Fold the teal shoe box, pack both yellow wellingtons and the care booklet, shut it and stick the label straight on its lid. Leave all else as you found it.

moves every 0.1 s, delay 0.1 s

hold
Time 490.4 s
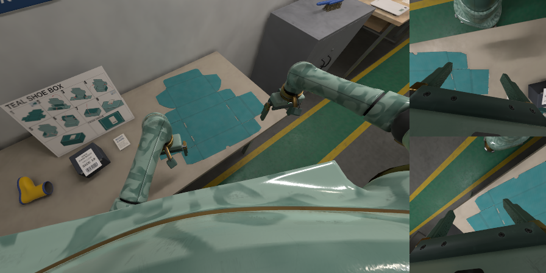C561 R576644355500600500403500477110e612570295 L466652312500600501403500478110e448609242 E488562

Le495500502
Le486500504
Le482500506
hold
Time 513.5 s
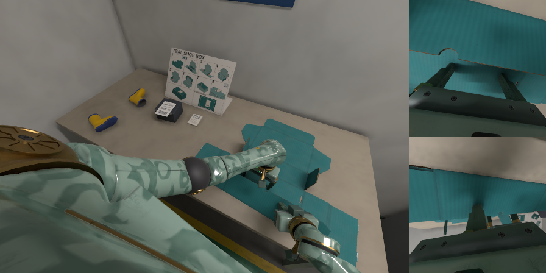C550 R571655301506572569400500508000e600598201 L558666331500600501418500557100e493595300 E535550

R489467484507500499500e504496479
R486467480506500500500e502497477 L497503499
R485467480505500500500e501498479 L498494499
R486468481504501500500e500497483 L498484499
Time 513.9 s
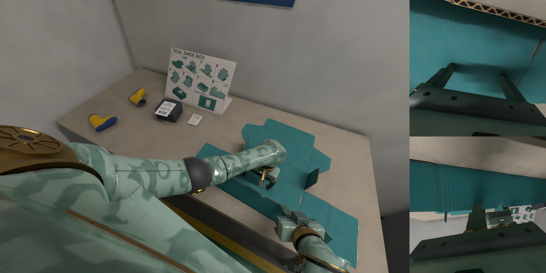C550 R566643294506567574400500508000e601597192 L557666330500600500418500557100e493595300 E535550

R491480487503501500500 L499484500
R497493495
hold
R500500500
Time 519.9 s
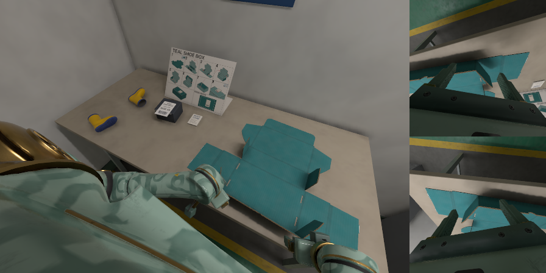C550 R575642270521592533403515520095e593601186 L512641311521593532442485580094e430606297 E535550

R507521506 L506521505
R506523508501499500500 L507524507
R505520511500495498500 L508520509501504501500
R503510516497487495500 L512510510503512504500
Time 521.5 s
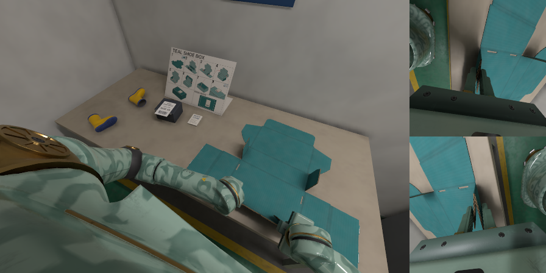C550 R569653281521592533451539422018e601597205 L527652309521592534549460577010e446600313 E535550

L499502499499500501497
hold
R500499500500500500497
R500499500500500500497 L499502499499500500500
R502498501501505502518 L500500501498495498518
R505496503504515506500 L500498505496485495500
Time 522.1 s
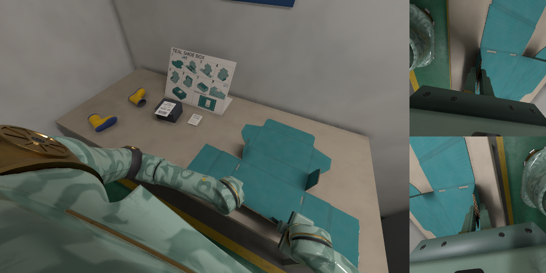C550 R569653281521592533451539422010e600597205 L527652309521592534549460577010e445600313 E535550

R508494502506524509527 L499494509494476492525
R510491500506529510500 L496491508493471490500
R509486495506530510518 L492487507493470490518
R507480489507528510500 L487481503494472490500
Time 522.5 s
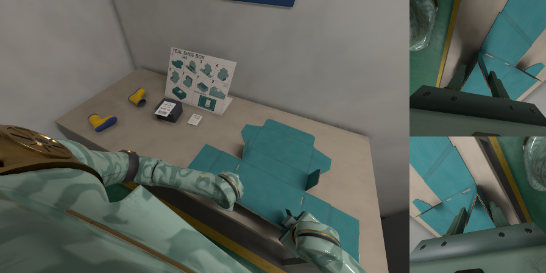C550 R572651282521592533425537445052e599598202 L526650312521592533518463591052e443602310 E535550

R505475486506523508503 L485475499495476492503e487504490
R500471485504515505500 L488470493497485495500
R497475489502508502500 L492474493499493498500
R498488495 L496487496500497499500
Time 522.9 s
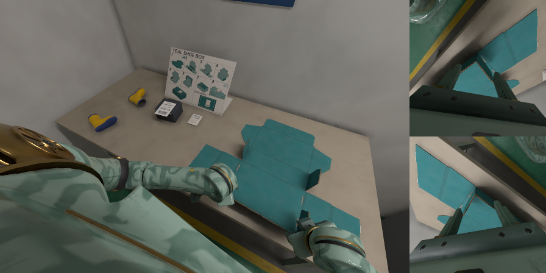C550 R574641277521592534408530476072e598599196 L520640312521592533483471594073e438604305 E535550

R499497499499500500500
hold
hold
R512501499500505502488 L495501511498495499488
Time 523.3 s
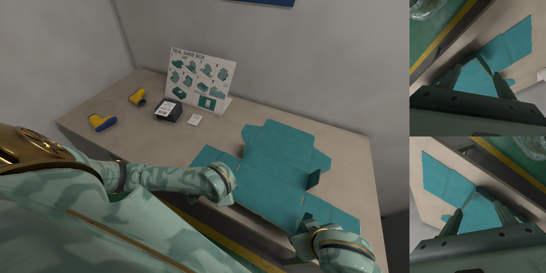C550 R573637276521592533407529478072e597600196 L519637311521592533480471594073e438605304 E535550

R527503499501512505468 L488502523496488498468
R541504499501518507500e516486488 L482504534494482497500
R550505498501522508479e517484488 L477505542493477496479
R554505497501524509500 L475506547493475496500
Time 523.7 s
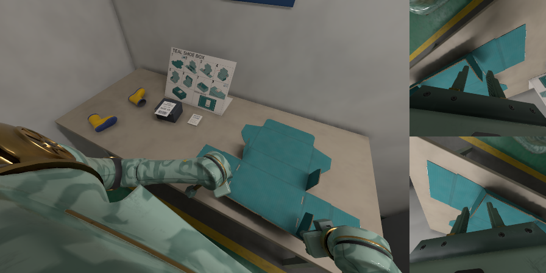C550 R584639275520593530403523494040e601596193 L515638319519593531465477591041e433602306 E535550

R555505496501524509480 L475506547492474495481
R554505497501524509500 L475506546492475495500
R554505497502524509500 L475505546493476496500
R554505497502522508500 L474506546494478496500
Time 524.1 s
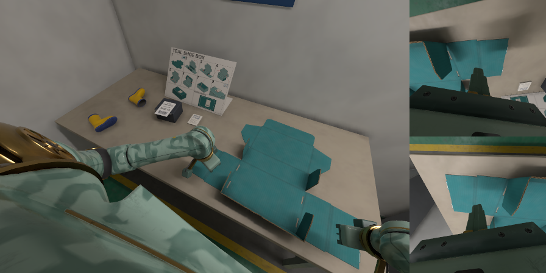C550 R607641274517595524405510529000e607590189 L504640340515595526432491573000e425597310 E535550

R554507496501518506500 L475507546495481496500
R553512496500510504500 L476513544497489498500
R549519497500503501500 L478520541
R534533498 L484533528500500500500
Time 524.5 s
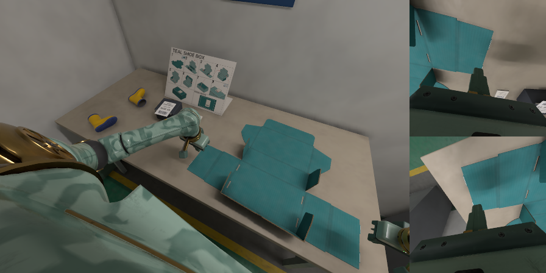C550 R630645273513597522415500552000e610587190 L493644359514597522415500553000e421593313 E535550

R519544498 L491542515
R507541499 L496539505
R501529500 L499528500
R499518500 L501517498
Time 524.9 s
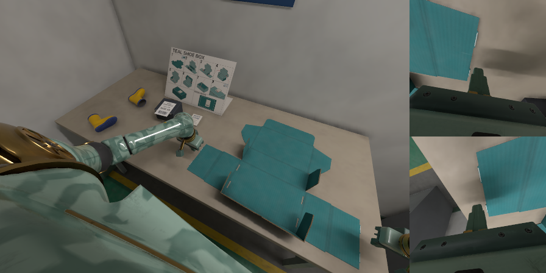C550 R641661273513597522415499553000e607591195 L488660368514597521415501552000e424595312 E535550

R499510499 L501510498501500500500
R499506500 L500507499
R499505500 L500506499
R499503500
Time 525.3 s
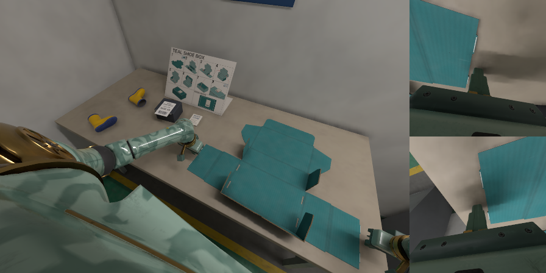C550 R641666273514597522415500553000e606592197 L489665368514597522415500552000e426597311 E535550

L500501500
hold
hold
R494500503 L505500497
R490499506 L509499494
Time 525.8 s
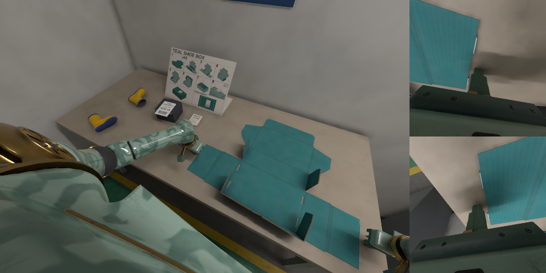C550 R641667273514597522415500553000e606593197 L489666368514597522415500553000e426597311 E535550

R492499505 L508499495
hold
hold
R498499501 L502499498
R497498502 L503498498
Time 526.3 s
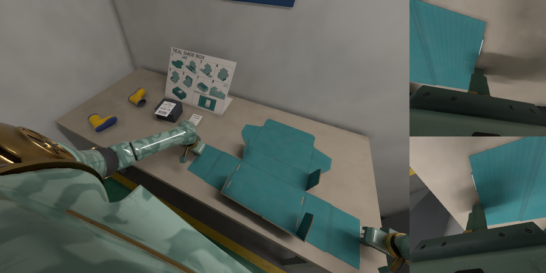C550 R638667274514597522415500552000e605593197 L491666366513597522415500552000e427598310 E535550

R496495502 L504495497
R496490502 L504490497
R495486503 L504486497
R494484504 L505483497
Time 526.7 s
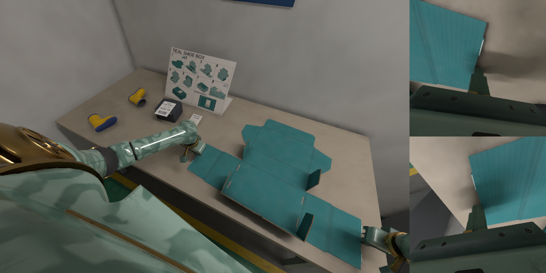C550 R638665274515597521415501553000e605593196 L491664366513597522415499552000e427597310 E535550

R492481506 L508480495
R489477507 L511478494
R485476510 L515476491
R481477512 L519476488
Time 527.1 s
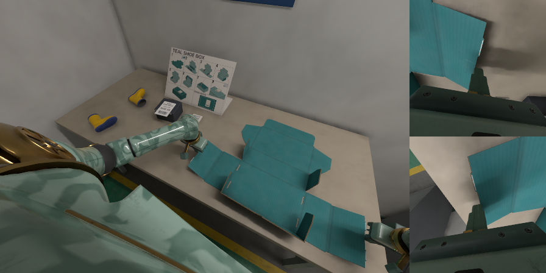C550 R636656275515597521415501553000e607591195 L493656365512597523415499552000e426596312 E535550

R476479516 L524479485
R472482518 L528482483
R471477519 L530477482
R472472518 L528471483
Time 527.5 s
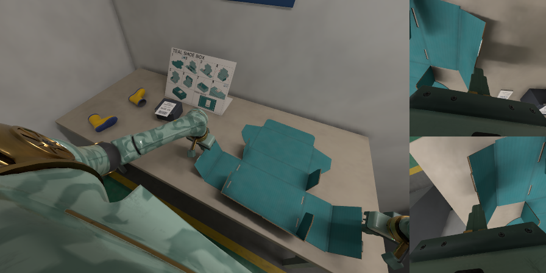C550 R628646281515597521415501553000e608591198 L502646360513597523415499552000e430596314 E535550

R469467520 L530466482
R466468521 L534467479
R463473523 L537473477
R461479525 L540479476
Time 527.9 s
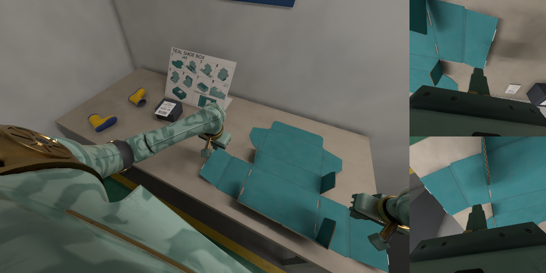C550 R614634289514597522415500552000e608590205 L515633351514597522415500552000e440597316 E535550

R459488526 L540488475
R464494522 L535494478e536504494
R489490506 L511490493
R515482490 L485481509
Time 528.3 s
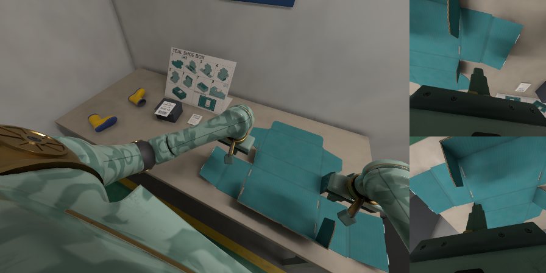C550 R598628299514597522415500552000e603592218 L531627341513597522415500552000e456598316 E535550

R528477482 L471476517
R527477482 L472477517
R517485489 L483486511
L493496504
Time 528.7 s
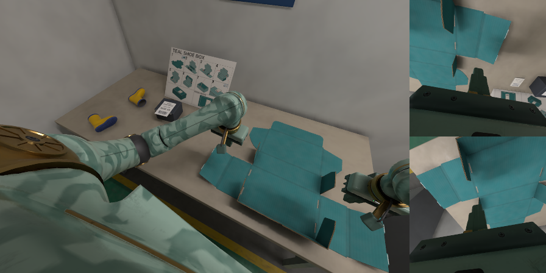C550 R606619294514597522415500552000e609587213 L523618346514597522415501552000e450595320 E535550

hold
hold
B500499500
B501492504
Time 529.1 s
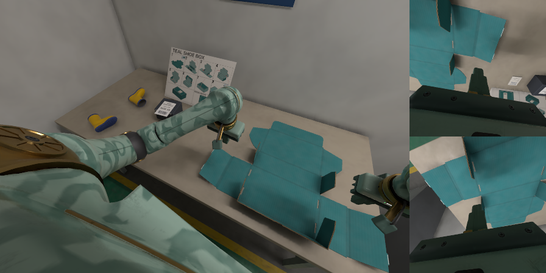C550 R608618293514597522415500552000e610586212 L521617347514597522415500552000e448594321 E535550

B503479510
L502499499 B506465517
B508456521
B508452523
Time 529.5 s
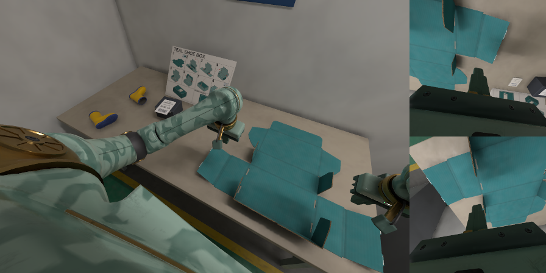C550 R608618293514597522415501552000e611586212 L521617347514597522415501552000e449594321 E535550

B507455522
B506463518
B504476512
hold
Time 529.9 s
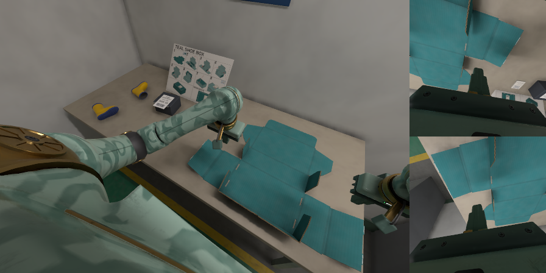C550 R608618293513597522415500552000e610586213 L521617348514597522415500552000e448594322 E535550

hold
hold
hold
hold
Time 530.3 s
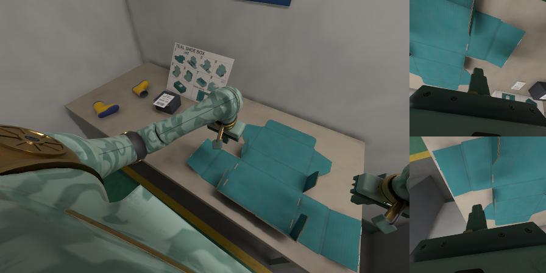C550 R608618293514597522415500552000e611586212 L521617347514597522415501552000e449594321 E535550

hold
hold
R497500501500498500510 L500500501500500500510
R489502505500491500508 L507505505501500499500
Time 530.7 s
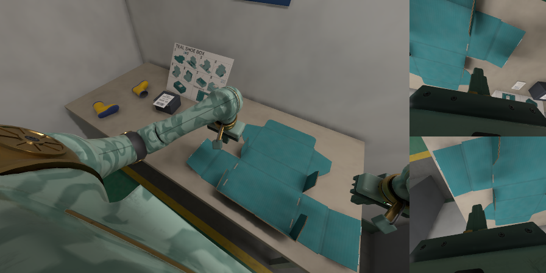C550 R608618293514597522415500552000e610586212 L521617347514597522415500552000e448594321 E535550

R478505509500481500517 L516510511502501498517
R464508515500470500500 L524516517504501498500
R455510520500463500513 L529519522505502497517
R452511521500460500500e482511521 L532521524505502497500
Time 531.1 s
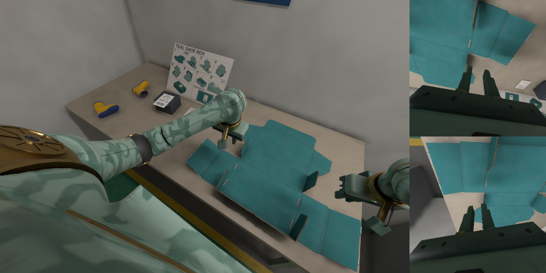C550 R599620297507597525404500528017e608588215 L527621352516596524415500553026e453595319 E535550

R452511521500459501511e480510523 L533522524505502496516
R452514521500458501500 L532524523506502496500
R455518521500458500510 L530526523506502496500
R461528519500459500500 L525530521505501497500
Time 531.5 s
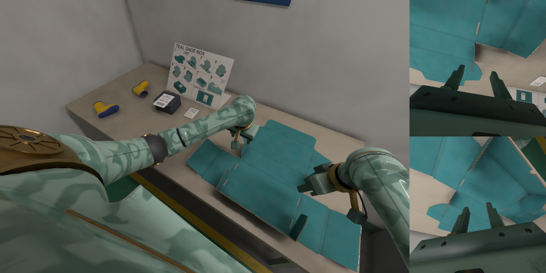C550 R578626306492597524405500468038e600592225 L541631362520593530417500555059e463594319 E535550

R468537517501461500511 L520535519504501497500
R475544514501470501500 L517538517
R480547512500480500511 L514538515
R484549510500491500500 L509530511
